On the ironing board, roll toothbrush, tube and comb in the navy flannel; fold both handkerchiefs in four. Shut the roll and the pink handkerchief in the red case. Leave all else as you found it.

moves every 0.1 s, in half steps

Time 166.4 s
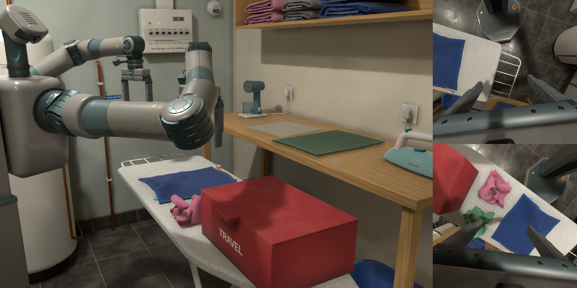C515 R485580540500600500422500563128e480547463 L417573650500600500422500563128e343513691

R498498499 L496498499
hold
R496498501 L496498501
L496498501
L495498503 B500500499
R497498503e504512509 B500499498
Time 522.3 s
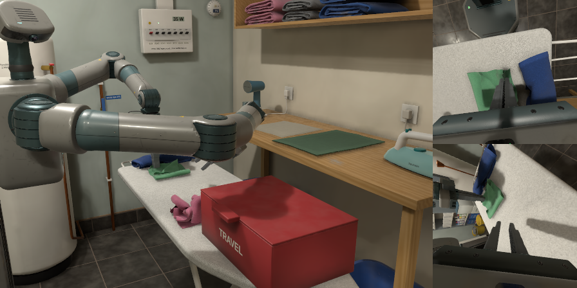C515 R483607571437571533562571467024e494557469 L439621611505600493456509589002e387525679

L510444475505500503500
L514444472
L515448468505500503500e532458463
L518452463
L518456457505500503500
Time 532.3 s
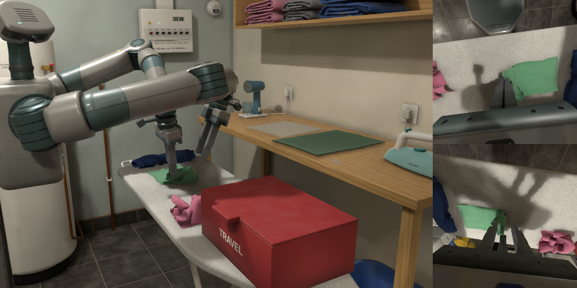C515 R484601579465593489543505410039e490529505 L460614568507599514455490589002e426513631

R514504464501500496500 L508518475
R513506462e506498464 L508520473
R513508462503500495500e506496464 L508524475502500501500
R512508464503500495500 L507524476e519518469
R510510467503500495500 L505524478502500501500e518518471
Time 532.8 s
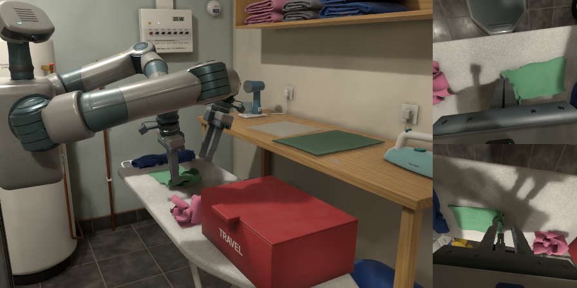C515 R487603573468594490543505410039e492528497 L462618563506599515455489589002e430516625

R508510471 L504522481e516516472
R505508478501500496500 L503518485
R503506485 L502514489
R500504490 L501508494500500500500
hold
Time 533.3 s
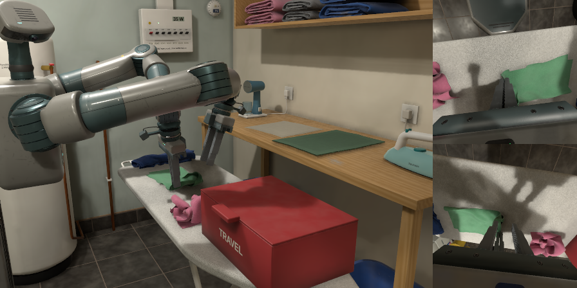C515 R489605568470595491543505410039e492528492 L463622560505599516455488588002e432518621

hold
hold
hold
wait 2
L498498500500500500516
hold
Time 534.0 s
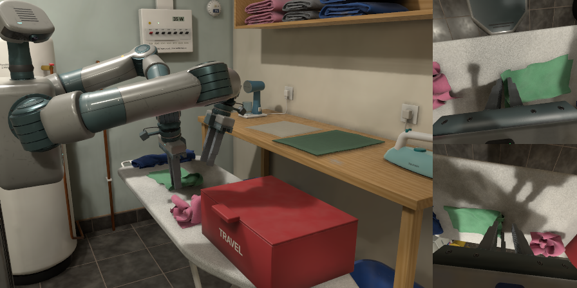C515 R489605568470595491543505410039e492528492 L463622560505599516455488588018e432518620

hold
R498498500 L496496501
R498500499501500498497 L498492500500500498500
R499500496 L499488496
R500502490503500495500 L503486489497500497503
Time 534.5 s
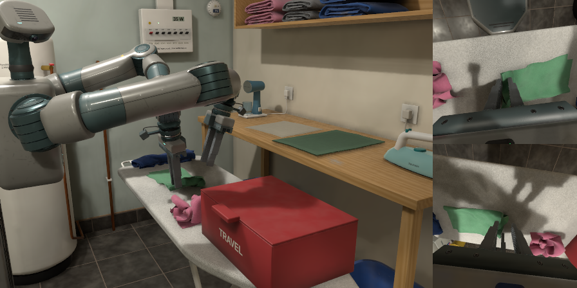C515 R489605568471595491543505410036e492528491 L463621560506599516455488588020e432518620

R501502485503500495500 L506488480
R500502484502500493497 L508492473495500497503
R500502482502500493500 L509492469
R497502480502500493500 L509488469496500499504
R498502482504500493500 L506480472
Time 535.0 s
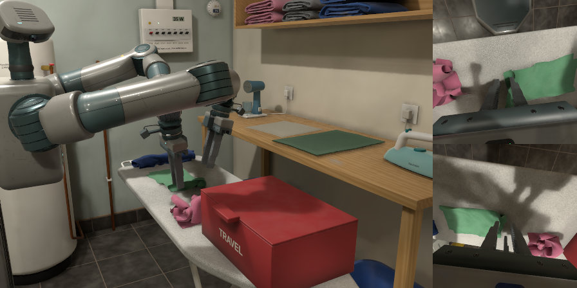C515 R489606564474596493543505410033e493527486 L465620555507599514454491589028e433518618

R498502484504500493500 L504474474498500499500
R497502488 L502472481
R496502491503500495500 L501472485498500499500
R497502495 L498474490
R499502496501500496500 L497478495498500499503
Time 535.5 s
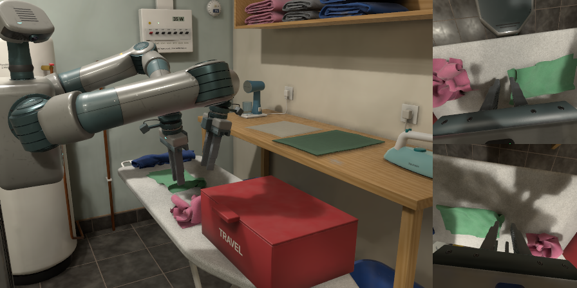C515 R489607562478597495543505410033e493527482 L466615551507599512454493589030e433516616

R497500497 L497486497
L498492499
hold
hold
R498498500
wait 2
L497498503
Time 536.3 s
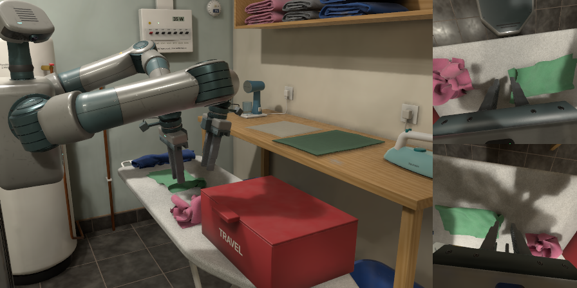C515 R489607561479598495543505410033e493527481 L466613550508599512454493589031e432515616

R494498499 L492494508500498500500
R489498498501500498500 L487490515498494499503
R483498496 L478484528496488499500
R478498493503500495500 L471478540491482498500
R471498491504500493500 L464474554489476497503e464478572
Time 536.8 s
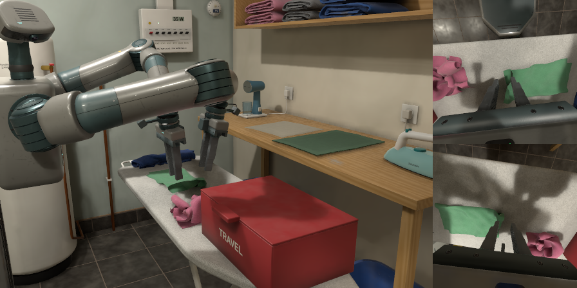C515 R487607560481598496543505410033e492526480 L463611555508599510449496586038e430513621

R466498488504500491500 L458474564487470497506
R462498487504500491500 L453476571487468497500
R460498487504500491500 L450480574487466497500
R458498489504500491500 L450486576487466497500
R456500490504500491500 L448492576489464498504
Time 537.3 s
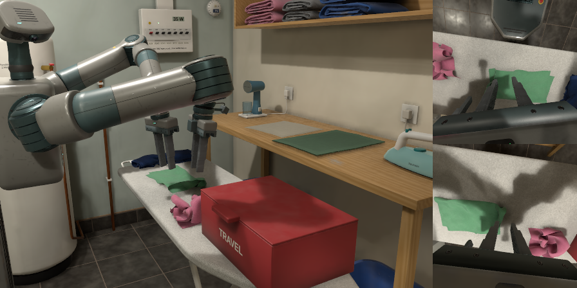C515 R480607558487599499544505410033e492524476 L455607569509600502431505572045e420509639

R453502493504500493500 L449498578489464498500e440496584
R452504495504500493500 L449504578492464500500
R449506500504500493500 L451508578492464500500
R446510505504500493500 L450514576494464501500
R443512510504500493500 L451518578494464501500
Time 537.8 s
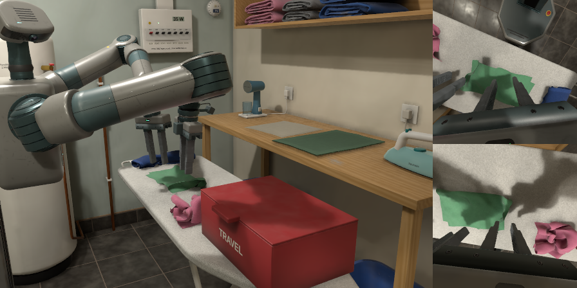C515 R471609558493600502544505410033e491522475 L445609584510600499415509553044e408509655

R443514512504500493500 L452522575494466501503
R446514513502500493500e500492533 L455524568494468501500e443520563
R452514514502500493500e498492535 L461524559496472499500e449518553
R460510512 L470522546496478499500e460516538
R469508507501500498500 L477516534498484500500
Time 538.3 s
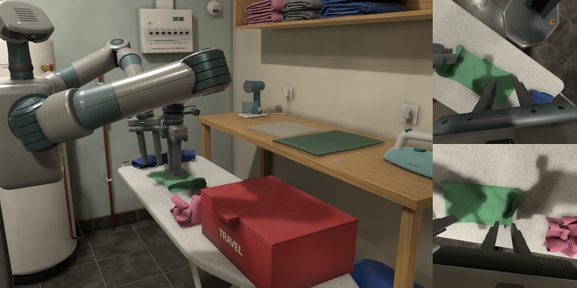C515 R462611560497600504544505410033e491521480 L438613596510599497407510536047e397512668

R481504505 L486510520
hold
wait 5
L500498498
hold
hold
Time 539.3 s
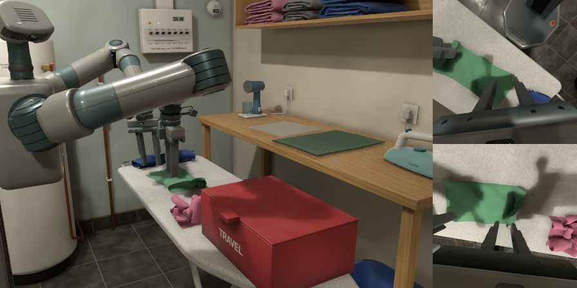C515 R460612561497600504544505411033e491521482 L437615598509600497406510532047e395513669

R500502498500500498497 L500502498
R499506496 L500506498
R501512494 L499514496500500498500
R500518492498500499500 L499520496
R502526491495500497500 L499526496
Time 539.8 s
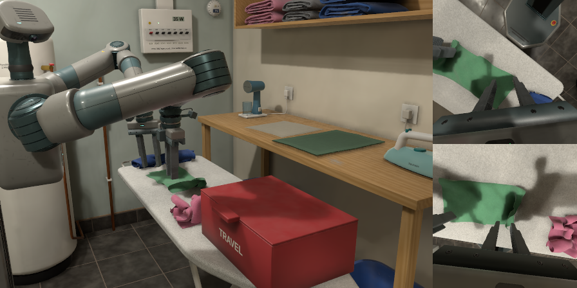C515 R460614560498600504544504410030e491521482 L437616598510599497406510532047e396515669

R501532494495500497497 L500528498
R499536496495500497500 L498530499
R497536497 L498526500
R497534497 L498522499
R497530497498500499500 L498518499
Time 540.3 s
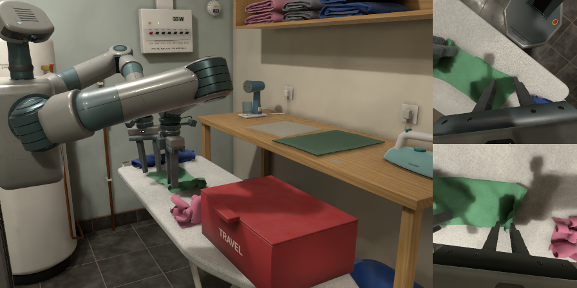C515 R460621559499600501544501410027e492525485 L437622598510599497406511532047e398519670

R498522499 L500512498
R498516500 L500508498
hold
hold
R498500499
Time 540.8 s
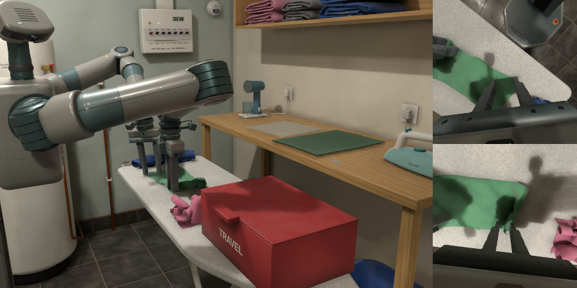C515 R460624559500600500544500410027e493527487 L437624598510599497406511532047e399520670

R498500499500500498473
hold
L498498500
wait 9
L498500499
L498502499
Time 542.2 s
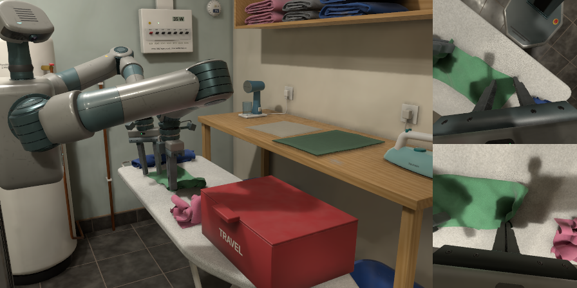C515 R460624559501600500544500410002e492527487 L437624598510599497406511532047e399520670

L498504499
L498504499
L500504498
L500504498
L500504500
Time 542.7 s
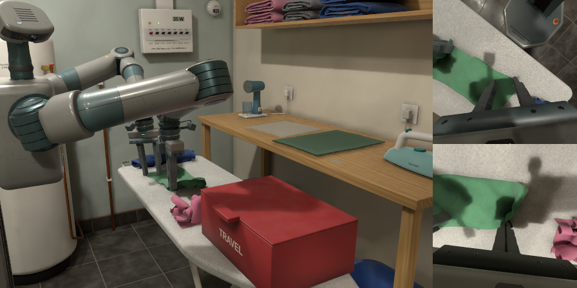C515 R460624559501600500544500410002e492527487 L437625598510599497406511532047e399521670

R500500498
hold
hold
L498502499500500500495
L498504499
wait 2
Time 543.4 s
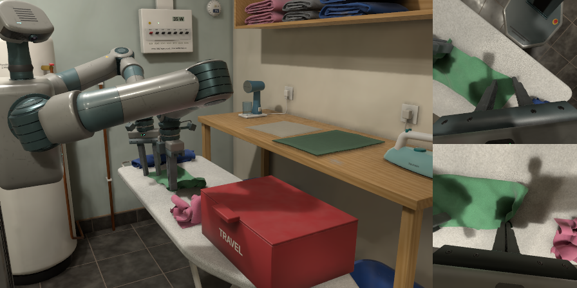C515 R460624559501600500544500410002e493527487 L437625598510599497406510532042e399521669

L500502498500500498494
hold
L500502500500500498497
hold
L500502500500500498495
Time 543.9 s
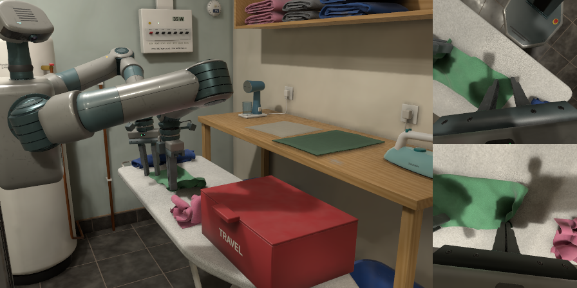C515 R460624559501600500544500410002e493527487 L437625598510599497406510532034e399521670

hold
L500504498
hold
L498502500500500500494
hold
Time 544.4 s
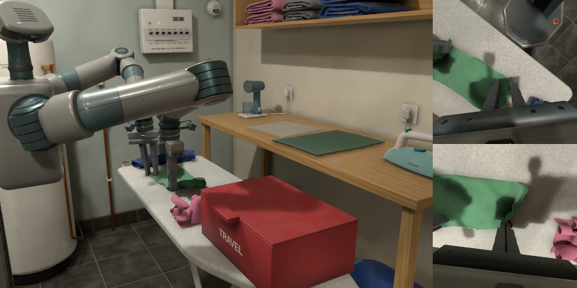C515 R460624559501600500544500410002e493527487 L437625598510599497406510532023e399521670

L498502500
hold
L500504500500500498494
hold
hold
L498502499500500500500
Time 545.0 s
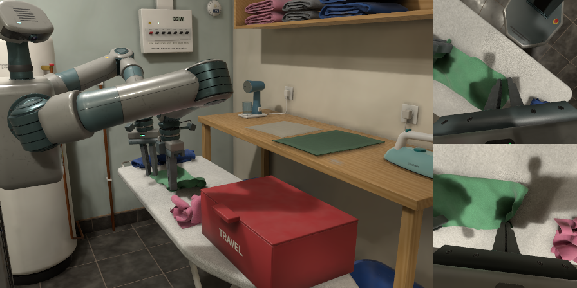C515 R460624559501600500544500410002e493527487 L437625598510599497406511532018e399522670

L498502499500500500494
hold
hold
L500504500
L500504500500500500496
L498502500
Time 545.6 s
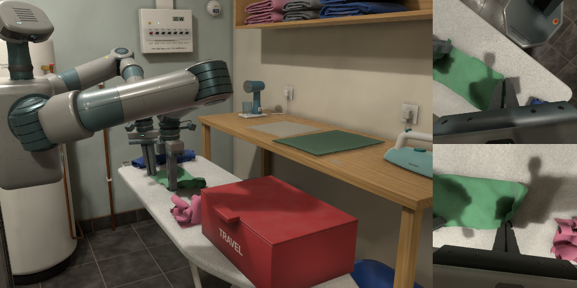C515 R460624559501600500544500410002e493527487 L437625598510599497406510532006e399522670

hold
hold
L498504500500500498495
hold
hold
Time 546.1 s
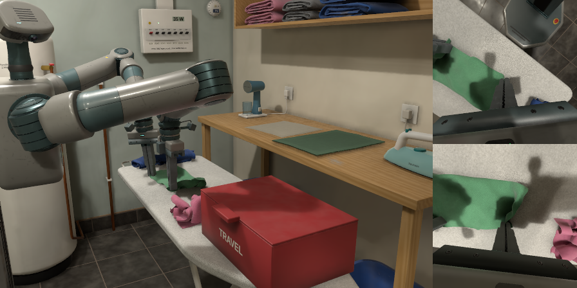C515 R460624559501600500544500410002e493527487 L437625598511599497406511532002e399522670

L498502499
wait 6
R500490498 L498494500500500502500
R500480498500500502500 L500482500499498502500
R501466496503504503500e495478481 L500466500499496502500
R501452494505510505500 L502448500497492503500
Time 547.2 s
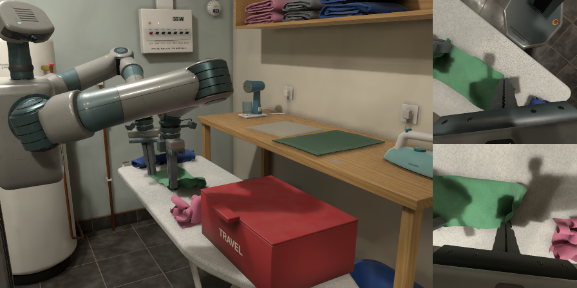C515 R460622559500600500544500410002e492526486 L437624598510599496406510531002e398521670

R504440491508520506500 L504436501493488504500
R508430492510528508500 L510426506489482505500
R515428492513534509500 L513424509487478505500e457470519
R519426493513536509500 L515424513486476503500
R520428491513538511500 L514424515486476503500
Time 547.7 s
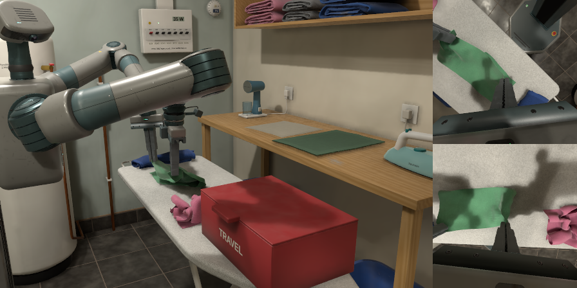C515 R463609558496600508527508404002e491520474 L439610599508599491402509519002e391514673

R519428493513536511500 L516426515486476503500
R517428494513536511500 L513426513486476503500
R516428496511536512500 L513426511486474503500
R514426497509538512500 L511426512486474501500e462482511
R510428498508538515500 L511428512486474501500e462482511
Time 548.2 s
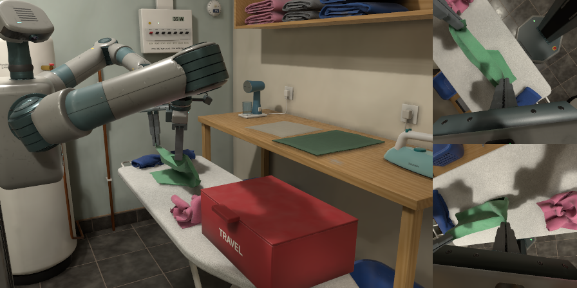C515 R466595557491598517501518402002e488517462 L442596602508598483400508502002e382511676

R510428500506538515500 L511428512486476501500e464484511
R508428500506538515500 L511428510485476499500e465488510
R508430498506538515500 L511430510485476499500e465488510
R508428498508538515500 L508430508485474499500
R506428499507536513500e482476469 L506430509486474501500
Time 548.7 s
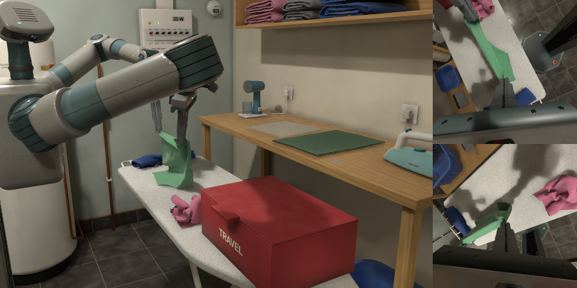C515 R469582557486596525474521406002e485513455 L445582604511596474402507484002e375507679

R506428499507536513500e481474472 L503428505486474501500
R503428497506536515500 L501426504486478501500
R501426496504536517500 L499426504485480499500
R501426496505536519500 L497426503485482499500
R501424496505536519500 L497426503485484499500
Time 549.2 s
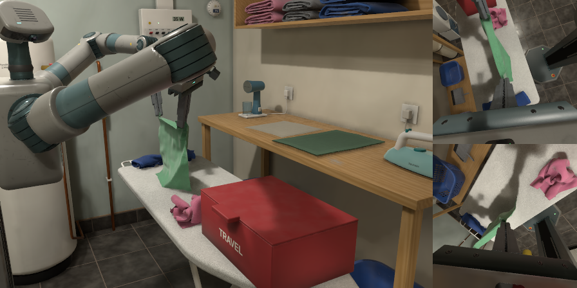C515 R470567556483593533450521416002e481508449 L445568605516593467405505469002e368505680

R501424496505536519500 L497424503486484501500e474486502
R501424496505536519500 L497424503486484501500e475484500
R499430496502532518500 L496428501488486501500e477484499
R499438496502528516500 L496438501488488501500e482490500
R499450496501522512500 L496450501492490500500
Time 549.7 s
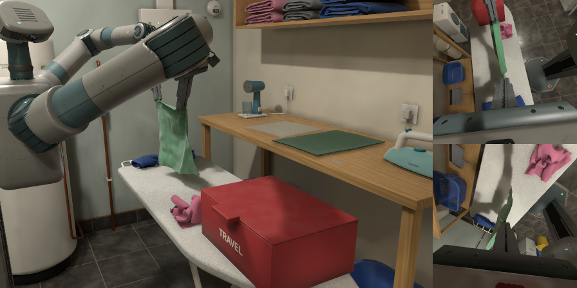C515 R470553556480589540429515431002e477505445 L445554605519589459409501459002e362502681

R499462496500518508500 L499464502494492499500
R499476496 L499478502
R499488496500506502500 L498488500498498500500
hold
hold
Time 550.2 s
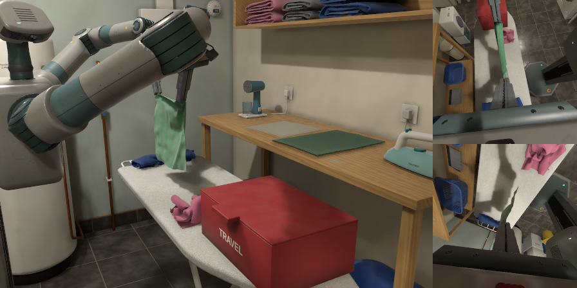C515 R470548556479588543424513437002e476503443 L445549606521588457410499456002e361502681

hold
L496500501
hold
hold
hold
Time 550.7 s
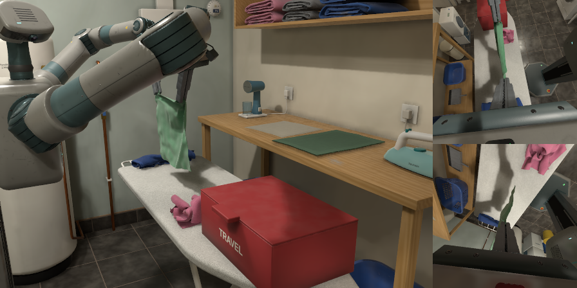C515 R470548556479588543423513437002e476503443 L445549606521588457410499456002e361502681

hold
hold
hold
hold
hold
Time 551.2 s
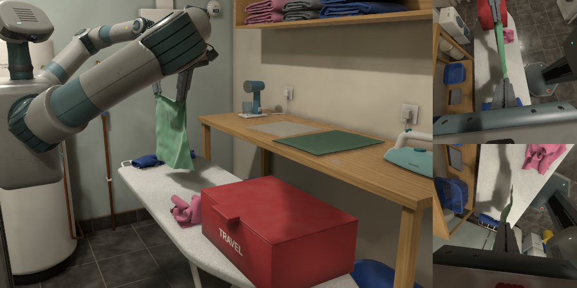C515 R470548556479588543423513437002e476504443 L445549606521588457410499456002e361502681

hold
hold
hold
hold
hold
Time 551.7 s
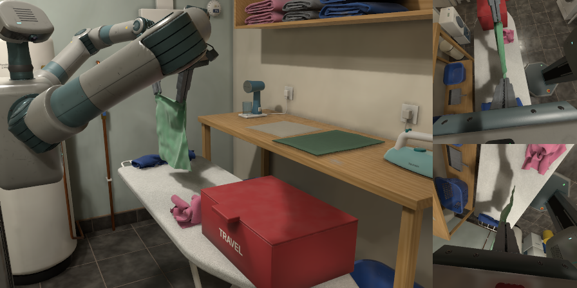C515 R470548556479588543423513437002e476504443 L445549606521588457410499456002e361502681

hold
hold
hold
hold
hold
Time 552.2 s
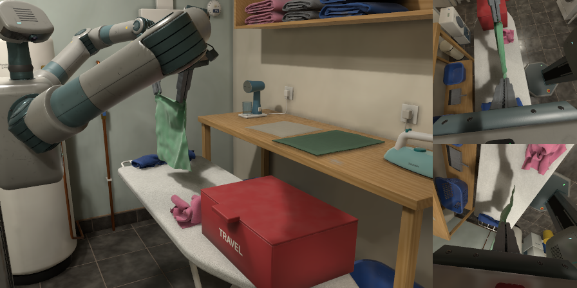C515 R470548556479588543423513437002e476504443 L445549606521588457410499456002e361502681

hold
hold
hold
hold
hold
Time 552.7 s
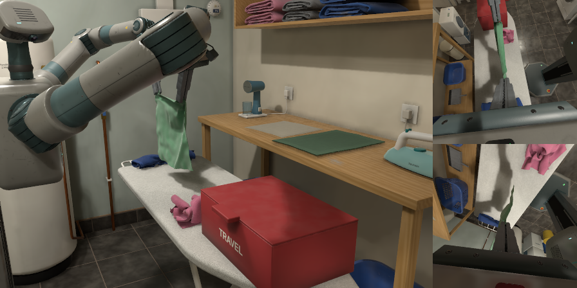C515 R470548556479588543423513437002e476504443 L445549606521588457410499456002e361502681

hold
hold
hold
hold
hold
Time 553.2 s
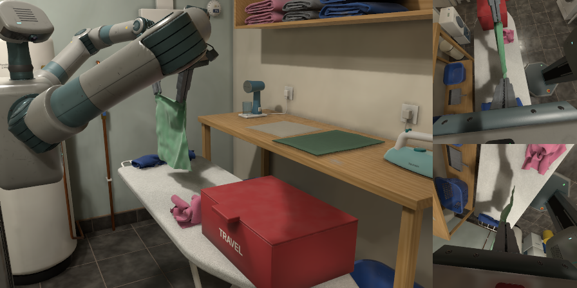C515 R470548556479588543423513437002e476504443 L445549606521588457410499456002e361502681

hold
hold
R493502496 L491502498502500501500
R486506493 L486506493504500501500
R474510488498500499500 L476512487507500502500
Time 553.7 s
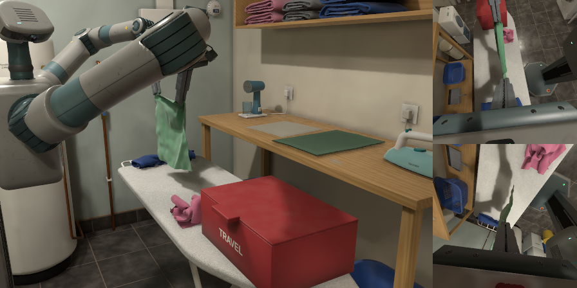C515 R469549556479588543423513437002e476504443 L444549605520588457410499456002e361502681

R465516484 L467520481509500502500
R460528481496498499500 L460530479509500502500
R458540481493498498500 L458542477509500504500
R463554482 L465554482509500504500
R474560488491500496500 L474562488509500504500e510500498
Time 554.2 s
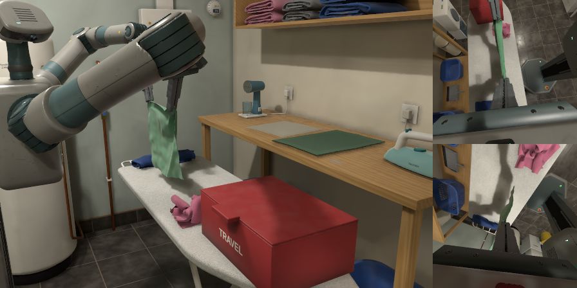C515 R462556552480589540424512436002e475504441 L438556601519591462411500455002e359501681

R497558497493500496500 L496560499509500504500
R521552509493500496500 L519552510507500504500
R537544518493500496500 L536544520507500504500
R547542524493500498500e518504541 L547540526507500504500
R549540525491500498500e520506540 L550540527507500504500
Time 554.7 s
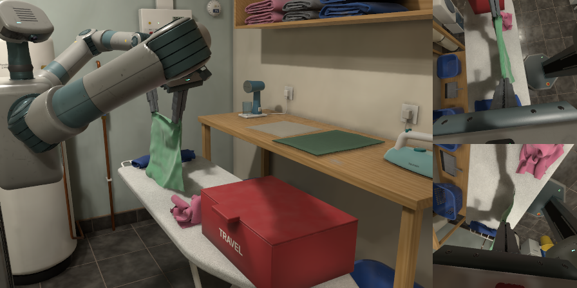C515 R467566555481591536424510436002e478506445 L443566604516593466410499456002e365502680

R549540523492500500500e521510544 L547542526505500505500
R548542521492500500500e521512546 L545542524505500505500
R546542522492500500500e521514544 L545544526503500505500
R546544522492500500500 L545544524506500507500
R547544524492500500500 L545544526504500507500
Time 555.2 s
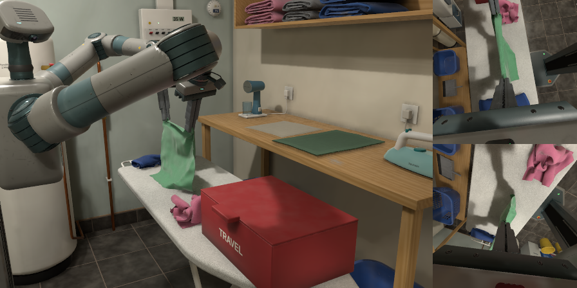C515 R477574560480593531424506435002e482508453 L452575608512594469410497456002e374506678

R549544523492500500500 L545544526506500507500
R548544521492500500500 L547544526506500507500
R548544521 L545544526e550520484
R546544522494500499500 L545544524503500505500e548520484
R546544522494500499500 L545544524503500505500
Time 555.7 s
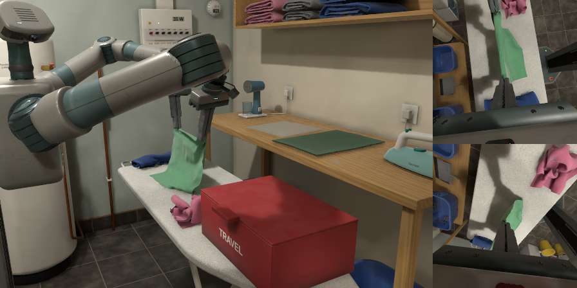C515 R486583565479594527424502435002e486513462 L462584613508595471410494456002e383510676

R546542522494500499500 L545544524503500505500
R548544521494500499500 L547544526505500505500
R549544523494500499500 L547544526505500505500
R548544521494500499500 L547542526505500505500
R546542522494500499500 L545542524
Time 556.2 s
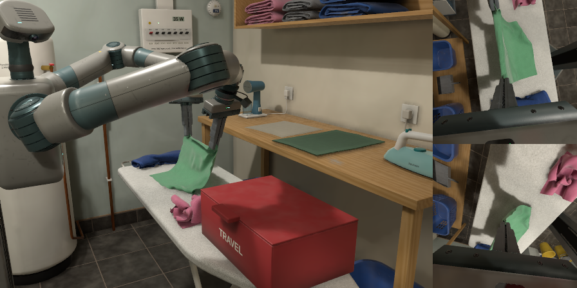C515 R496592569479595523425499434002e489517471 L472593618504596473411491456002e392515673

R544540520494500499500 L541540523503500505500
R539534517494500499500 L536536522
R530528513 L529528518503500503500
R523520509 L520520514
R511512503498500499500 L510510508
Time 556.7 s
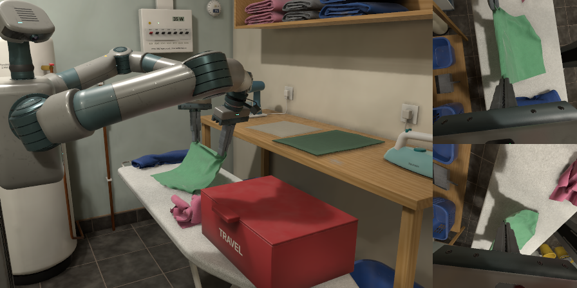C515 R502598573478595520425497434002e491522478 L478599621502596473411489456002e398520670

R506504501
hold
hold
hold
R502500501498500499500 L503502503502500501500
R507506504 L508508506
